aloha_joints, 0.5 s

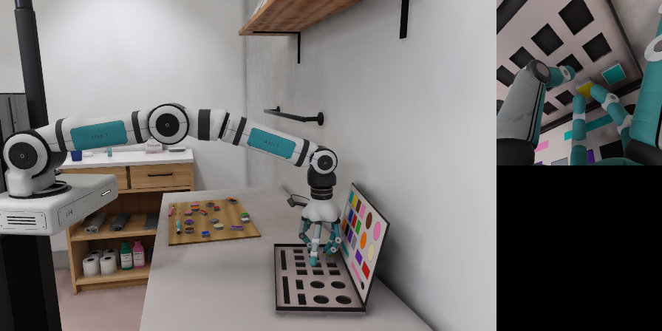R joints -9 73 38 0 68 5, 800 117 40, 2 0 -100, 100 6 2, 30, tips 0 -22 147, 112 -36 130, 13 19 147, -14 19 147, -112 -37 129. Torso joints 663. Base. Camera 717 -851 474, -12 97 -20, 99 12 -2
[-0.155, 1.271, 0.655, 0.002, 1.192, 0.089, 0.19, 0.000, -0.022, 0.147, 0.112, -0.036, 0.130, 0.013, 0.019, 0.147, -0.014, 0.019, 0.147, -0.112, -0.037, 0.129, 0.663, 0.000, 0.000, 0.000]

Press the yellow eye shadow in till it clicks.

[-0.156, 1.247, 0.702, -0.005, 1.136, 0.093, 0.10, 0.000, -0.016, 0.145, 0.112, -0.037, 0.130, 0.010, 0.013, 0.145, -0.010, 0.014, 0.145, -0.111, -0.036, 0.130, 0.663, 0.000, 0.000, 0.000]
